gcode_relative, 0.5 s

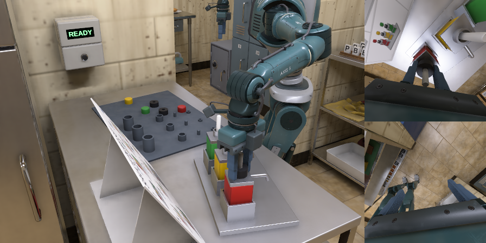R 332 -380 1088, 0 0 -100, 0 -100 0, 110. L 116 786 1021, 0 0 -100, -56 -83 0, 38. Base. Camera 74 1440 1475, 24 -86 -45, -97 -25 -2

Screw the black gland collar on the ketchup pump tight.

T2 G91 G1 X-0.6 Y-0.7 Z-0.6 A0.0 B0.0 C-19.7 S32.2
